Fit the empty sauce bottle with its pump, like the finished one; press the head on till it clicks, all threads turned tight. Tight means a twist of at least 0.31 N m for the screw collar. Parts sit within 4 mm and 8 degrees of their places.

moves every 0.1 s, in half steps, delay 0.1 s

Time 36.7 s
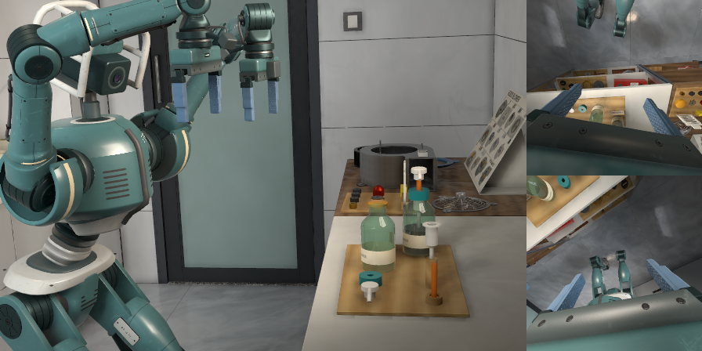C512 R468549600500600500456500410110e398513581 L497557663501600499544500590110e475519734

hold
R500496500 L500496500
R500484500e500484500 L500484500e500484500
R500468500e500466500 L500468500e500466500
R500454500e500456500 L500456500e500456500
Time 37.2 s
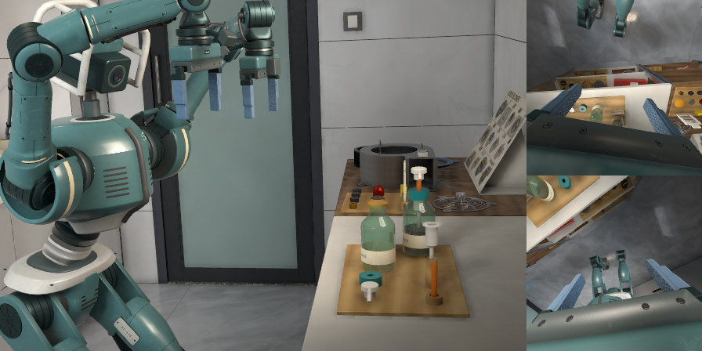C512 R468546600500600500456500410110e398513581 L497555663501600499544500590110e475518733

R500446500e503456503 L500446500e499454498
R500448500e503456503 L500446500e499456496
R500454500e501456502 L500452500e499456498
R500458500e500458500 L500460500e500458500
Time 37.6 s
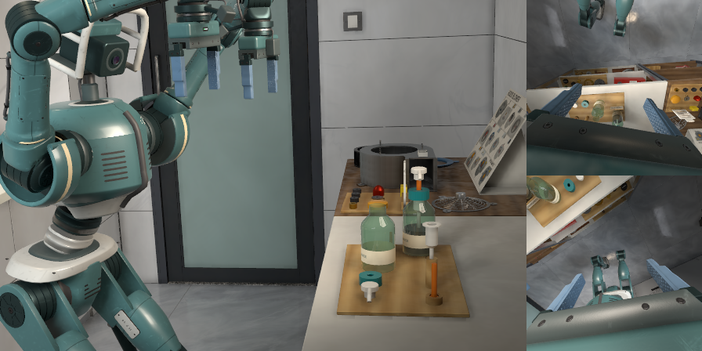C512 R468537600500600500456500410110e398503581 L497545663501600499544500590110e474509733

R500460500e499458498 L500462500e501458502
R500460500e499458498 L500462500e501458502
R500458500e500456500 L500458500e500456500
R500456500e500456500 L500456500e500456500
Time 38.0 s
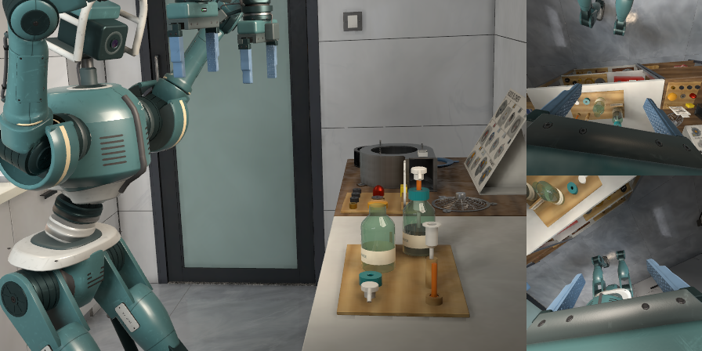C512 R468527600500600500456500410110e398494581 L497536663501600499544500590110e474500733

R500464500e499458498 L500462500e501458502
R500476500e497462497 L500474500e503464503
hold
R500498500
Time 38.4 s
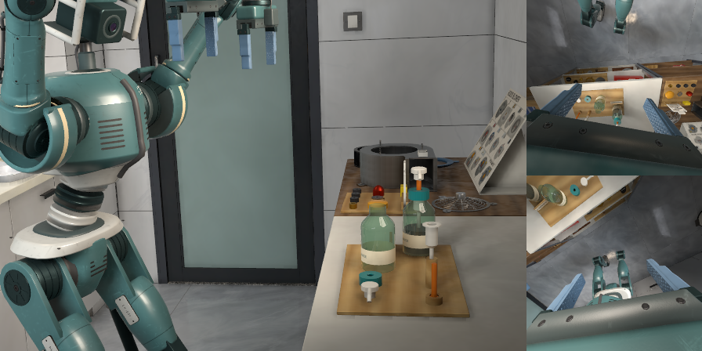C512 R468521600500600500456500410110e398486581 L497529663501600499544500590110e475491734

hold
hold
hold
B501499501
B507496504
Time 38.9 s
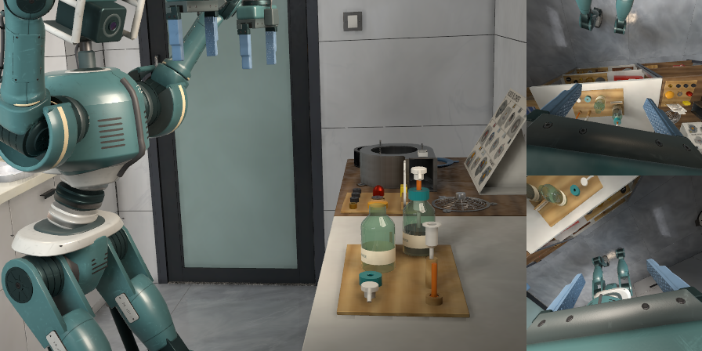C512 R468521600500600500456500410110e398485581 L497529663501600499544500590110e475491734

B516491510
B527485516
B537479523
B546475528
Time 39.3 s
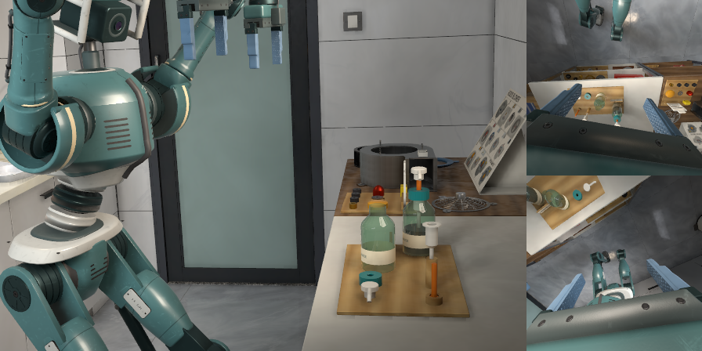C512 R475520596500600500459500409110e404485576 L502529660501600499541500591110e477491730

B552471532
B557469534
B559468536
B561467537
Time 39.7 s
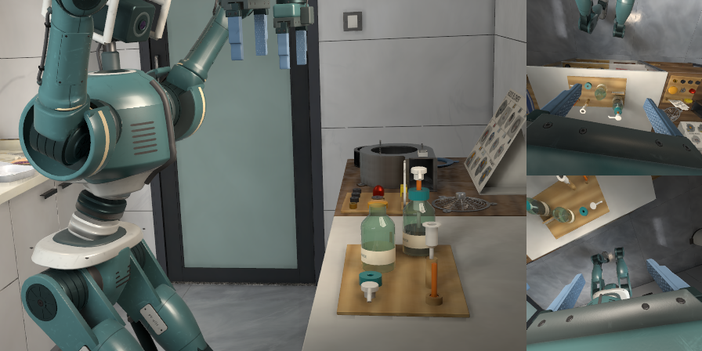C512 R497521583500600500468500405110e426485558 L517529649501600499532500595110e485491718

B560468537
B557469535
B551472531
B544476527
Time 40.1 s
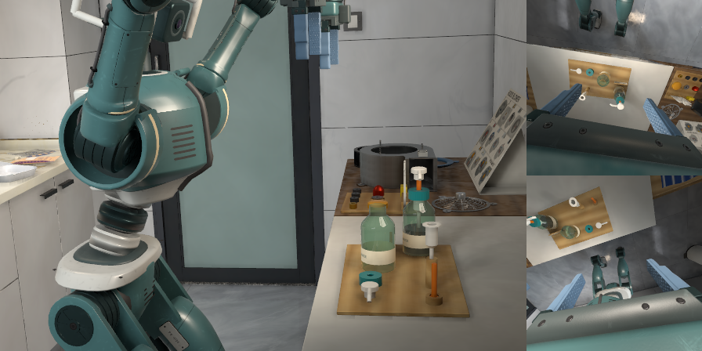C512 R522521572500600500478500403110e455485539 L536529640501600499522500597110e497491705

B535481522
B526486516
B516491510
hold
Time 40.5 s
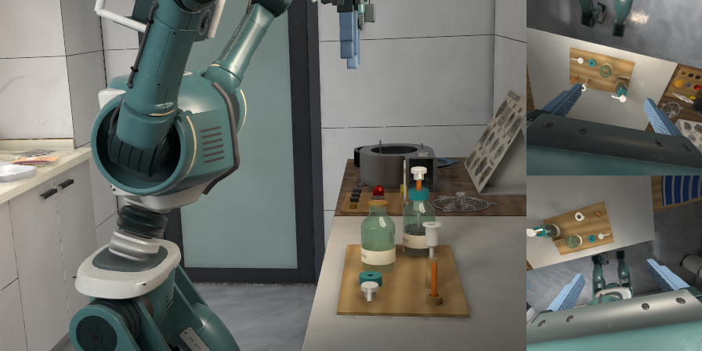C512 R537521567499600500483500401110e474485529 L547529636501600500517500599110e505491697

hold
hold
hold
hold
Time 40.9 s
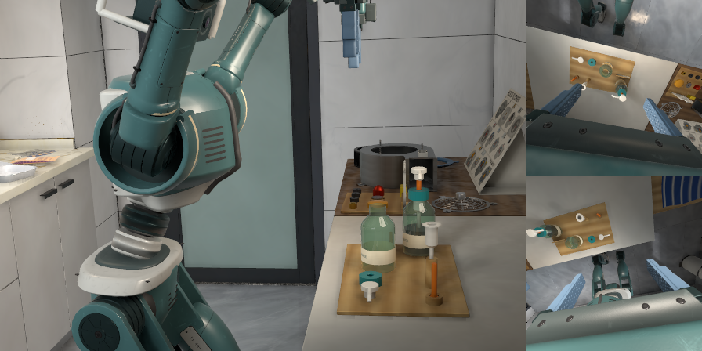C512 R537520567500600500484500401110e476485528 L547529636501600499516500599110e505491697

hold
hold
R505510505500500500460 L498510494497502503500
R513524509500500500460e517510494 L496524486492504508500
R525546516500500500460e533520491 L493546475486508516500
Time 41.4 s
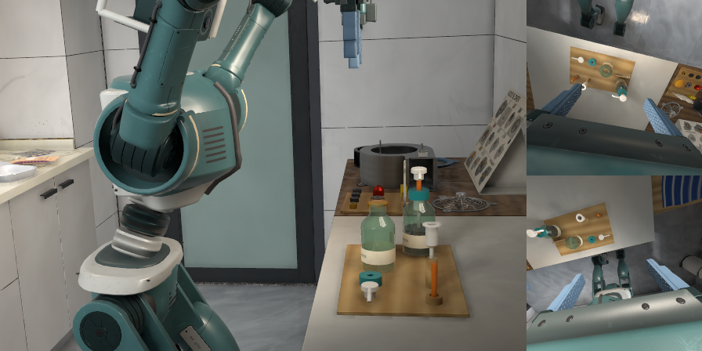C512 R538521567500600500484500401110e476485528 L547529636501600499516501599110e506491697

R533564522500500500460e539520498 L491560465479510522500
R542580528500500500464e541520508 L488564462476510525500
R546590534e546520517 L485558465473508524500
R548594535e549522520 L485544473478506518500
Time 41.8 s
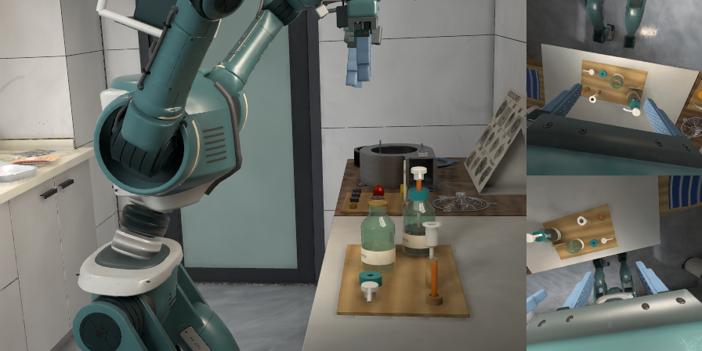C512 R544533571500600500484500401070e484489528 L545541629486598486522517596110e512497699

R548592535e552524524 L489526482487502512500
R548592533e552528526 L496512491493502506500
R546592534e553534530 L499504496
R548592533e552538532 L500500500
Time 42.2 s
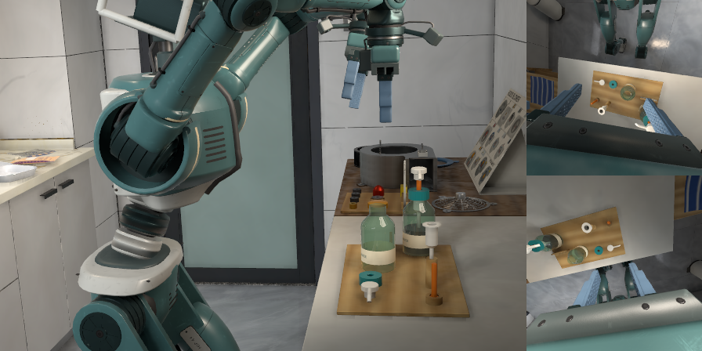C512 R554553579499600500484500401052e495494533 L543547625476594476522529593110e516501701

R548592535e553540536
R548592533499498498500
R548594533
R548592533e555568529
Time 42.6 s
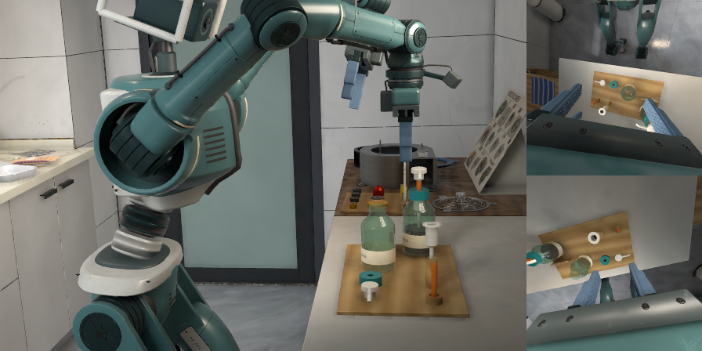C512 R564572586500600500484500401052e506503540 L542547625475594476522530593110e516501701

R546590534
R543584532
R538574527
R528554520
